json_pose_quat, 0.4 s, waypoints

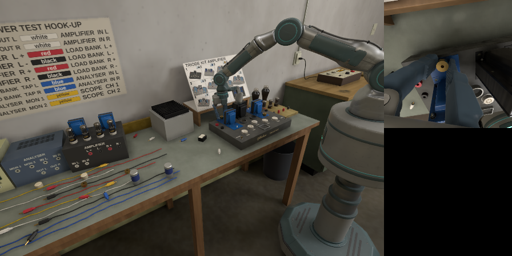R 683 154 54, -4 -5 -100, -68 -73 7, 24. Base. Camera 82 1067 589, 61 -63 -49, -74 -67 -7
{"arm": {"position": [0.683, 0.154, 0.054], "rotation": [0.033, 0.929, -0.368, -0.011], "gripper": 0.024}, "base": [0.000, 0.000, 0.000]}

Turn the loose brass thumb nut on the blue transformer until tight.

{"arm": {"position": [0.681, 0.163, 0.054], "rotation": [0.022, 0.682, -0.731, -0.025], "gripper": 0.012}}
